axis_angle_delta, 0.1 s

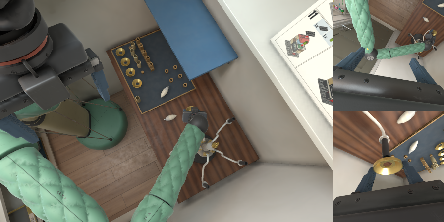R 782 -188 270, 9 48 -87, -99 15 -1, 65. L 463 -316 933, -6 -28 -96, 83 51 -20, 110. Base. Camera 601 -400 1215, 5 24 -97, 99 -11 2

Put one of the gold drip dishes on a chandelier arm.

right position: 0.1 0.0 -1.5; gripper: 6.0
left position: 0.1 0.0 0.0; rotation: 0.92 0.38 0.05 0.1
base: 0.0 0.0 0.0
